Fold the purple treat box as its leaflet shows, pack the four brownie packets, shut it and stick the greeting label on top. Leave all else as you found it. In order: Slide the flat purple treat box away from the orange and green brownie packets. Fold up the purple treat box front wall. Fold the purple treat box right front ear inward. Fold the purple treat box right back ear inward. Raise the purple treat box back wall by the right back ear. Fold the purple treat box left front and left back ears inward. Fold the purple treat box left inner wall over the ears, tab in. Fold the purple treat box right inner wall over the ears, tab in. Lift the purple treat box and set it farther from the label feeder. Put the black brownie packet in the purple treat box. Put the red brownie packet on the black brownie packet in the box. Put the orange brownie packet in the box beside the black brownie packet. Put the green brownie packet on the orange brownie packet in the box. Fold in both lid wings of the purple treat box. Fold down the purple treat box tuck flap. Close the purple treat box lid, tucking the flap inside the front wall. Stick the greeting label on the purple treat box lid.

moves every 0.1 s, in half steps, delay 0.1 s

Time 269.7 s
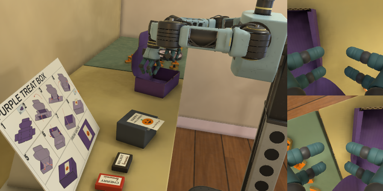C524 R549616629507599514456516411029t519477609i519523609m481523609r481477609e615565652 L515616560493599486456484411030t519523609i519477609m481478609r481523609e528553492

Lt500503503i500497503m500497503r500502503
Lt500518514i500481514m500480514r500519514
L502500497t500539517i500453516m500453516r500546516
Lt500555507i500441506m500441506r500559506
Lt500552490i500446491m500446491r500554491
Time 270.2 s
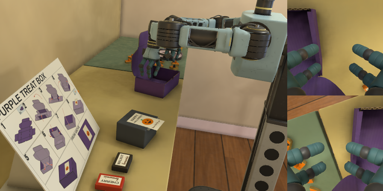C524 R549616629507599514456515411029t519477609i519523609m481523609r481477609e615565652 L515616560493599486456484411065t519541623i519460622m481460622r481540622e528553492

Lt500533487
Lt500515490m500484490r500516490
hold
hold
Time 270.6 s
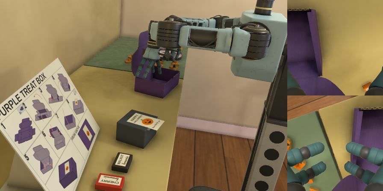C524 R549616629507599514456515411029t519477609i519523609m481523609r481477609e615565652 L516616560493599486456484411112t519593614i519408615m481409615r481592615e528553492

R509488507498470499500 L501498488502532497500t500488507i500513508m500513508r500487508
R516478518494442498500 L500496480503564492500t500487509
R525470527492416497500 L498494473506592489500t500487508i500513508m500513508
R526466531490408497500 L499494472507602488500t500488508i500512508m500512508r500489507
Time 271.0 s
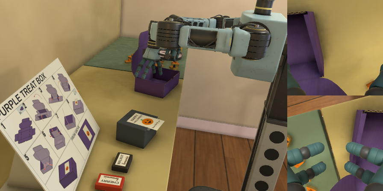C524 R550615630506599514467515407029t519477609i519523609m481523609r481477609e617564653 L515616559493599487445486418112t519583620i519415619m481415619r481586619e527553490

R526466531490406497500 L498494470507606488500t500487508i500512508m500512508r500488508
R525466533490404497500 L498496470507606488500t500487506i500512508m500512508r500487508
R525466533491404495500 L498496468507606488500t500487503i500513505m500513505r500487506
R525466533492404497500 L497496459507604488500t500489501i500513503m500513503r500488504
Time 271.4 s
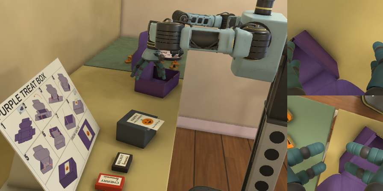C524 R554610635501600509517509402029t519477609i519523609m481523609r481477609e625561655 L515616555494600495409493460112t519568630i519428628m481428628r481573627e526552482

R525466533492404497500 L491496424505588491500t500487500i500512501m500512501r500489502
R525466530491404495500 L485498384503566492500t500489500i500513500m500513500r500486501
R524466531491404495500 L479498349501540496500t500495500i500511500m500511500r500487500
R523468529491410495500 L478500330t500497500i500505500m500505500r500495500
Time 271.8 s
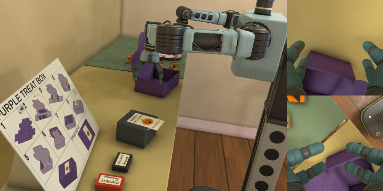C524 R558605641499600505565504424029t519477609i519523609m481523609r481477609e632557656 L514615546499600500400499510093t519552631i519443631m481443631r481559631e526553470

R517476521494434498500 L476500323i500504500m500504500r500496500e549490350
R511486511 L478500322t500496501i500505501m500504501r500497501
L476500321t500492501i500511501m500511501r500490501
R503498500500496500500 L476500321t500501500i500501500m500501500r500498500
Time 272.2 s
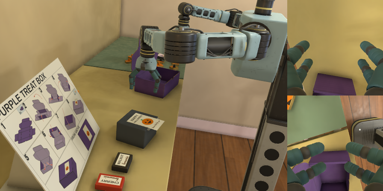C524 R560601644500600500590500455029t519477609i519523609m481523609r481477609e636556656 L510615519500600501402499519083t519549631i519450631m481450631r481551631e533552446

L476500321t500503499m500498499
L476500321r500503499
L476500321
L476500321
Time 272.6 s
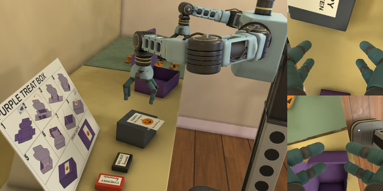C524 R561601645500600500590500457029t519477609i519523609m481523609r481477609e636556656 L505615491500600501402500519081t519549631i519452631m481452631r481548631e547552427

L476500321i500499500
L476500321
L476500321
L476502321
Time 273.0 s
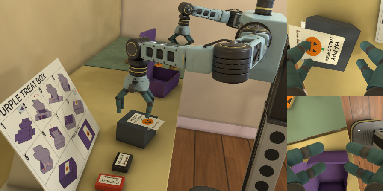C524 R561601644500600500590500457029t519477609i519523609m481523609r481477609e636556656 L501615463500600501402500519082t519550631i519451631m481451631r481549631e561552416

L476510323
L477518332
L484518378
L492510430
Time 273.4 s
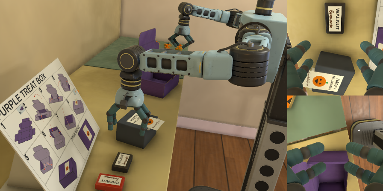C524 R560601644500600500590500457029t519477609i519523609m481523609r481477609e636556656 L497617435500600501402500519083t519550631i519451631m481451631r481549631e569552412

L498504473
hold
hold
hold
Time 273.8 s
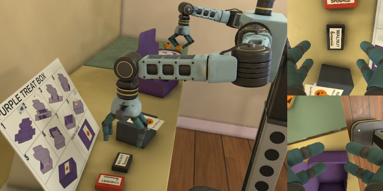C524 R560601644500600500590500457029t519477609i519523609m481523609r481477609e636556656 L496618427500600500402500518083t519550631i519451631m481451631r481549631e570552412

hold
hold
R503500502 L500498503
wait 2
R502500501
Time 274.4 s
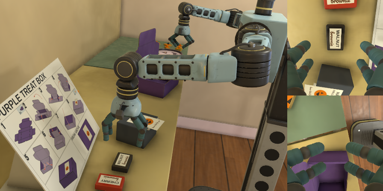C524 R561601645500600500590500457029t519477609i519523609m481523609r481477609e636556656 L495618427500600500402500518083t519550631i519451631m481451631r481549631e570552412

hold
hold
L501532498t500494500i500505500m500506500r500495500
L502566497
L501592496t500494500m500506500r500495500
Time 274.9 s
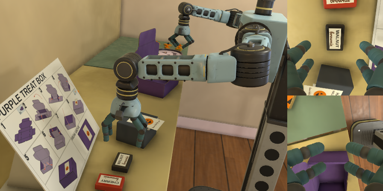C524 R560601645500600500590500457029t519477609i519523609m481523609r481477609e636556656 L495620427500600500402500518078t519547631i519453631m481453631r481547631e570552412

L501596496t500498500i500501500m500502500r500499500
L501586496t500494500i500507500m500508500r500492500
L504570498t500498500i500503500m500502500r500497500
L504544498t500494500i500508500m500508500r500492500
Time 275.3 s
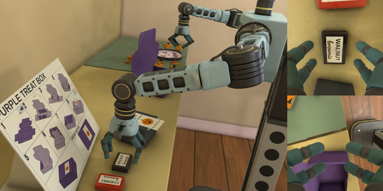C524 R560601645500600500590500457029t519477609i519523609m481523609r481477609e636556656 L495635426500600500402500518067t519541631i519458631m481459631r481542631e566554414

L503522500t500501500i500499500m500498500r500501500
Li500499500
hold
hold
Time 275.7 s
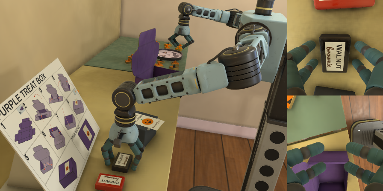C524 R560601645500600500590500457029t519477609i519523609m481523609r481477609e636556656 L495639426500600500402500518065t519541631i519459631m481459631r481541631e565554414

hold
Lt500494500i500505500m500505500r500495500
L503500500
L503502500m500505500r500495500
Lt500495500i500505500m500505500r500495500
L502502501t500495500i500505500m500505500r500495500
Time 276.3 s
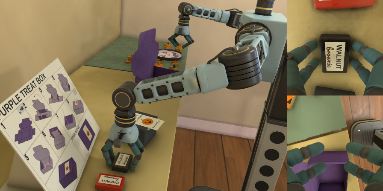C524 R560601645500600500590500457029t519477609i519523609m481523609r481477609e636556656 L495640426500600500402500518057t519536631i519463631m481463631r481537631e565554414

L502502501t500495500i500505500m500505500r500495500
Lt500495500i500505500m500505500r500495500
Lt500495500i500505500m500505500r500495500
Lt500501500i500500499m500501500r500495500
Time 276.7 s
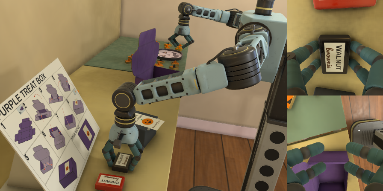C524 R560601645500600500590500457029t519477609i519523609m481523609r481477609e636556656 L495640426500600500402500518047t519531631i519467631m481467631r481532631e565555414

Lt500499500i500503500m500503500r500497500
Lt500495499i500509498m500508498r500493498
Lt500491498i500514497m500514497r500488497
L503496500t500490498i500515497m500515497r500487497
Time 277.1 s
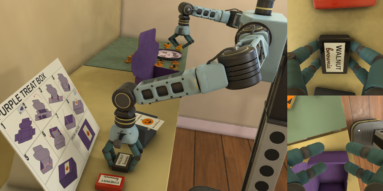C524 R560601645500600500590500457029t519477609i519523609m481523609r481477609e636556656 L495640426500600500402500518045t519530631i519469631m481469631r481530631e565555414

L503490500
L503464502m500513498
L502426507
L506390528
L513368558
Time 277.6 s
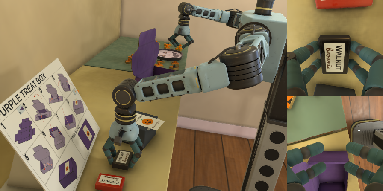C524 R560601645500600500590500457029t519477609i519523609m481523609r481477609e636556656 L495636426500600500402500518044t519529631i519469631m481469631r481530631e566554414

L521380596
L528414632
L533454658501500498500
L535480675
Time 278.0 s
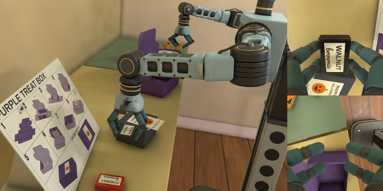C524 R561601645500600500590500457029t519477609i519523609m481523609r481477609e636556656 L498618438499600499402499518044t519529631i519469631m481469631r481530631e569552412

L537494682
L539498683
L540498685e414510552
L540498685e406510568
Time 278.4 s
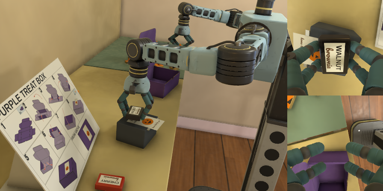C524 R560601645500600500590500457029t519477609i519523609m481523609r481477609e636556656 L503615466500600499402500518044t519529631i519469631m481469631r481530631e561553416

L539498683e400506582
L539500683
L540500682
L540498682
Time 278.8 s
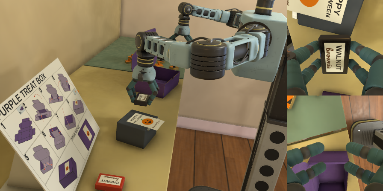C524 R560601645500600500590500457029t519477609i519523609m481523609r481477609e636556656 L509615495500600500402500518044t519529631i519469631m481469631r481530631e546554428

L540498682
L540498685
L540498685
L540498685502504501500e457506670
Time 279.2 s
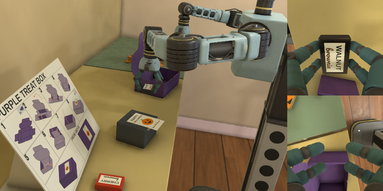C524 R560601645500600500590500457029t519477609i519523609m481523609r481477609e636556656 L514615523500600499402500518044t519529631i519469631m481469631r481530631e532557449

L540500682502510501500e475502671
L540500682502520501500
L540500682503530500500
L540500682503536500500
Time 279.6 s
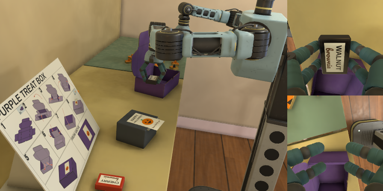C524 R560601645500600500590500457029t519477609i519523609m481523609r481477609e636555656 L520615552500600499402500522044t519529631i519469631m481469631r481530631e526557476

L535520660504534501500
L526554622504526501500
L516590576503518502500
L507612539
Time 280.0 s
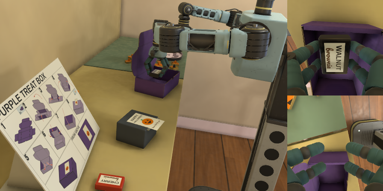C524 R561601645500600500590500457029t519477609i519523609m481523609r481477609e636556656 L525618579501600499408501539044t519529631i519469631m481469631r481530631e532559502

L500608516
L499590504
L500562500
hold
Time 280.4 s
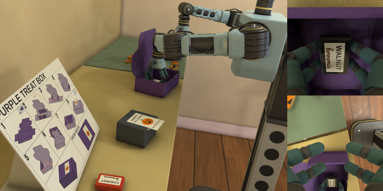C524 R560601645500600500590500457029t519477609i519523609m481523609r481477609e636556656 L526635584500600499410500543044t519529631i519469631m481469631r481530631e536566509

hold
hold
L502500497
hold
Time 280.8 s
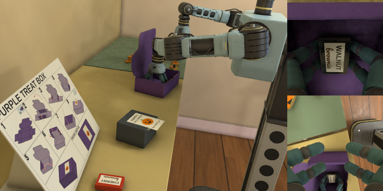C524 R561601645500600500590500457029t519477609i519523609m481523609r481477609e636556656 L526639584500600500410500543044t519529631i519469631m481469631r481530631e537568509

hold
hold
L501498496
L502498494
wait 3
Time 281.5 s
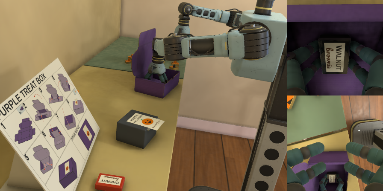C524 R561601645500600500590500457029t519477609i519523609m481523609r481477609e636556656 L526639584500600500410500543044t519529631i519469631m481469631r481530631e537568509

hold
Lt500496499i500507499m500507499r500493499
L502496497t500501500i500501500m500501500r500501500
Lt500502500i500498500m500498500r500502500
L502486497t500504500i500496500m500496500r500504500
L505450497t500510500i500489500m500489500r500510500
L509408489t500518500i500482500m500482500r500518500
L509378466500506500500i500486500m500486500r500515500
